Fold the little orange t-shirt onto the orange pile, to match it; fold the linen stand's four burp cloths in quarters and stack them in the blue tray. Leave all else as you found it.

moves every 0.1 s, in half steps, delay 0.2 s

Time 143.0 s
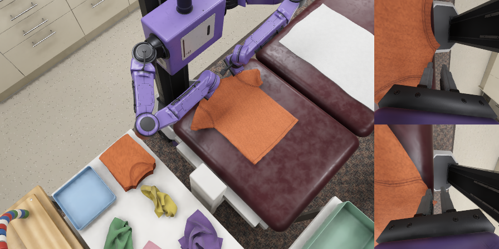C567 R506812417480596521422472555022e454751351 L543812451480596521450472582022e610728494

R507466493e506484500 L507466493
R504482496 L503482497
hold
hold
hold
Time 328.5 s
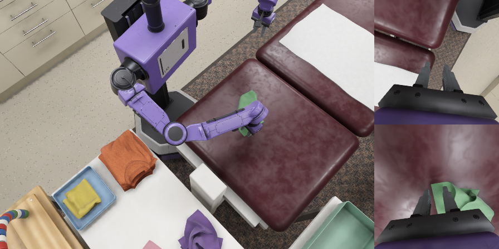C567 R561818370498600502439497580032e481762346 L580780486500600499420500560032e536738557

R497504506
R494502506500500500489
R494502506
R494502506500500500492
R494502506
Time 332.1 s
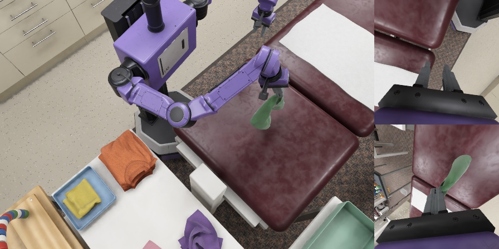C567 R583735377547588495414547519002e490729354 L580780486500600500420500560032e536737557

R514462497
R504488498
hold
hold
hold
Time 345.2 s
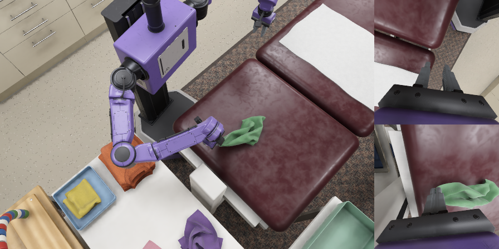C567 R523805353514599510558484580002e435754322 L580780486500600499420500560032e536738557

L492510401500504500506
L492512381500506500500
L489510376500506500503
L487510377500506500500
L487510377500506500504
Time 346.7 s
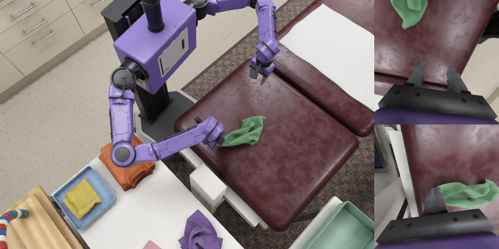C567 R523805353514598510558484580002e435754322 L573788420500600501427499569053e576744500

L488526394499506499500e495520398
L489528396499506499500e489518398
L486528396497506500500
L490522415
L493512446
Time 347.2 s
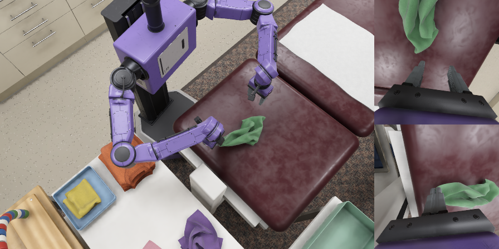C567 R523805353514598510558484580002e435754322 L570794397500600501430499572057e575747478

L498504479499502499503
L501502496
hold
hold
hold
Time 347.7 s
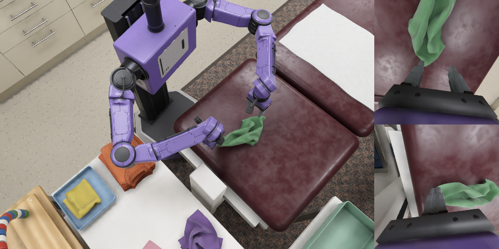C567 R523805353514598510558484580002e435754322 L568796388500600500432500573060e573747472

hold
hold
L496528493500502500486
L491558483500506500473
L485582475500510500500
L485584475500512500500
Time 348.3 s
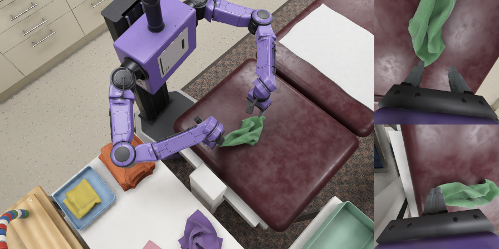C567 R523805353514598510558484580002e435754322 L568798388500600500432500573043e573749471

L490572482
L494558492
L499548499e493532499
L499542501
L499528501
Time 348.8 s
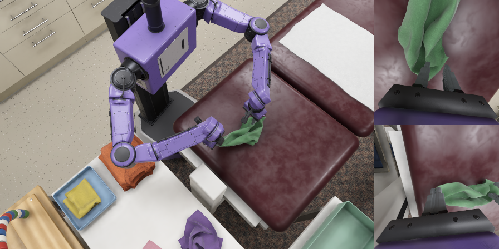C567 R523805352514598510558484580002e435754322 L566814384500600500437500577033e570756467

L499514501500500500493
hold
L497500503500500500490
L497500503500500500491
L497500503500500500490
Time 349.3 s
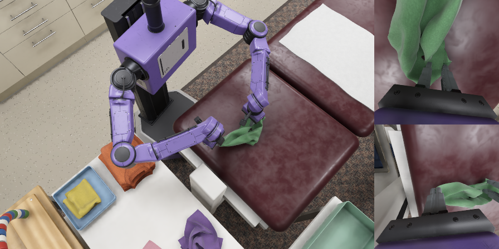C567 R523805352514598510558484580002e435754322 L566819384500600500437500577022e570759468

L497500503
L497500503
L497500503
hold
hold
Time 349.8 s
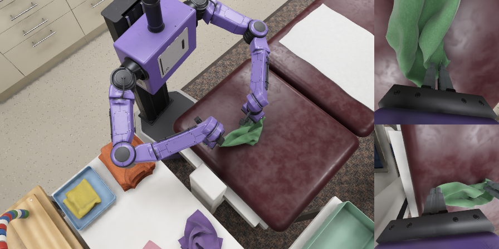C567 R523805352514598510558484580002e435754322 L565819385500600500437500577012e570759468

L500500500500500500494
L500500500500500500494
L499500501500500500495
hold
hold
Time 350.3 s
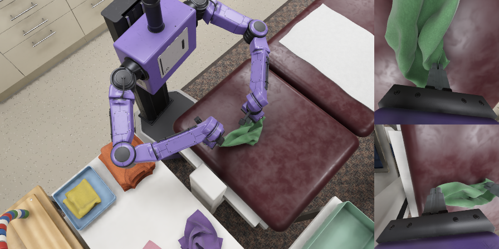C567 R523805352514598510558484580002e435754322 L565819385500600500437500577002e570759468

hold
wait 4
R506490500503510500500 L506472503
R514480500506520500500 L511446505500498500500
R520472500508526500500 L514424508
R521468501508528500500 L516420510500498500500
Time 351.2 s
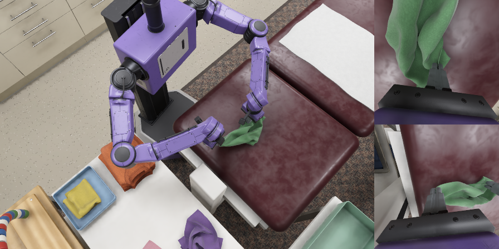C567 R524803352515598511562482576002e436753322 L566815385500600500436500577002e571757469

R520456497508532497500 L519416507497498497500
R521442492507536496500 L523414502494498494500
R522432491506538494500e507478498 L526412502493498493500
R522428491504538493500 L525412499490498493500e507464515
R522428491504538493500 L527412501490498493500e506464511
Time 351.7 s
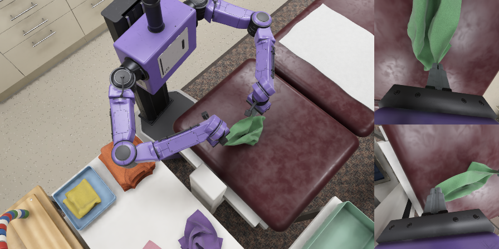C567 R529793351519597512578477558002e438749322 L570797386503600497435504576002e573747471

R521428490503538494500 L528414499491498492500e504466510
R522426488503538494500 L527412498493498493500
R524426490504536493500 L527414498491498492500
R535418484507538490500 L538410495490498490500
R548412479508538486500 L551406490487498488500
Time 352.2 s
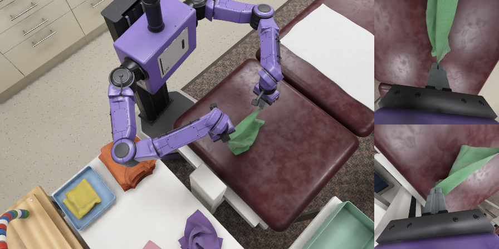C567 R534778349527596508590472534002e440742321 L576778386508599491435512575002e574739474

R557406475508540483500e530466506 L559404487487496488500
R559404473509540481500e531470508 L562402484486496486500
R560402472509540481500e533470509 L562402484486496486500
R556408473509536481500 L559408485486496486500
R539434482507526487500 L541434489
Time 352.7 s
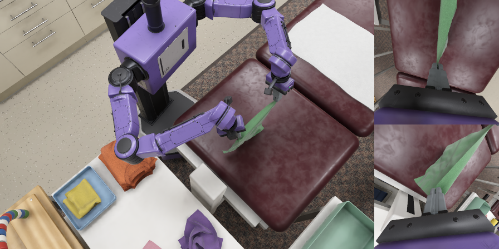C567 R545758344539592505592461505002e446735323 L588758383517597482434525571002e573729474

R521466490 L521468495494498494500
hold
hold
L501500501
hold
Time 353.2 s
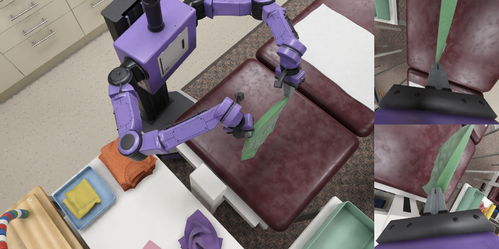C567 R550750342545589503589456493002e449731324 L593750382521595477435531569002e572725473

hold
hold
hold
hold
hold
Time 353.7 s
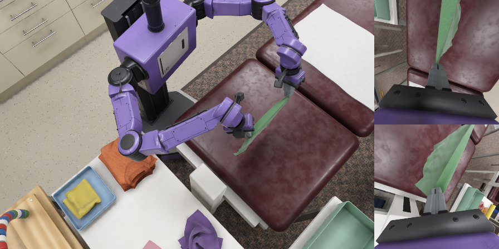C567 R550750342545589503589456493002e449731324 L593750382521595477435531569002e572725473

hold
hold
hold
hold
hold
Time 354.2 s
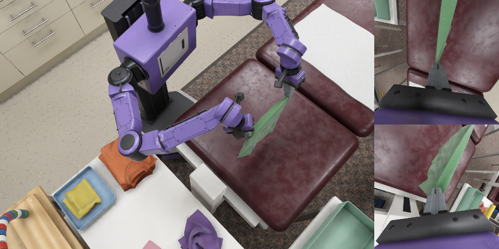C567 R550750342545589503589456493002e449731324 L593750382521595477435531569002e572725473

hold
hold
hold
hold
hold
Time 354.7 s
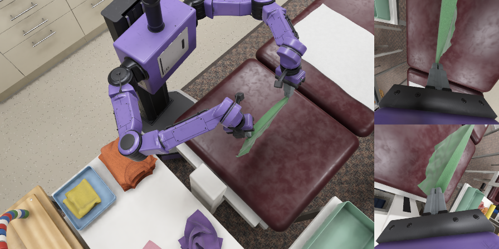C567 R550750342545589503589456493002e449731324 L593750382521595477435531569002e572725473

hold
hold
hold
hold
hold
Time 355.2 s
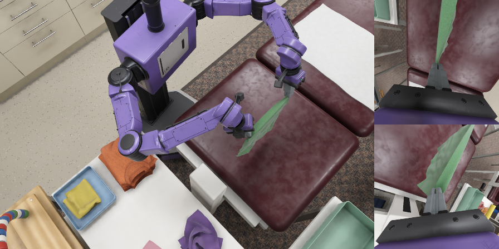C567 R550750342545589503589456493002e449731324 L593750382521595477435531569002e572725473

hold
hold
hold
hold
hold
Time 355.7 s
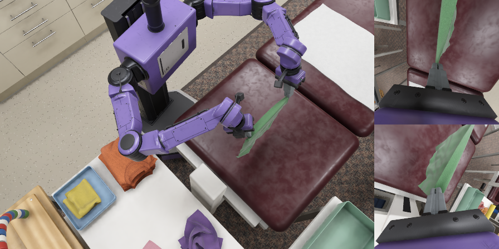C567 R550750342545589503589456493002e449731324 L593750382521595477435531569002e572725473

hold
hold
hold
hold
hold
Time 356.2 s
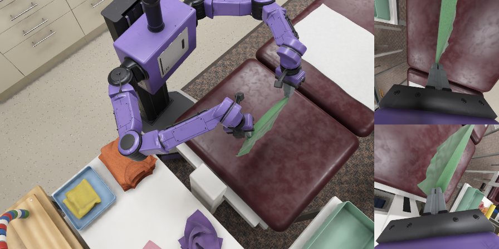C567 R550750342545589503589456493002e449731324 L593750382521595477435531569002e572725473

hold
hold
hold
hold
hold
hold
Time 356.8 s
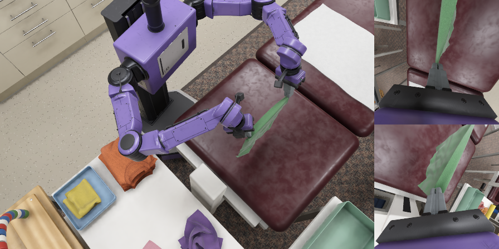C567 R550750342545589503589456493002e449731324 L593750382521595477435531569002e572725473

R494498503 L496500504
R478498520503500503500 L479500522504500501500
R458498541504500504500 L460500542507500504500
R445498555507500507500e474494495 L448498558507500507500
R438500565509500508500e472494495 L441498565509500508500
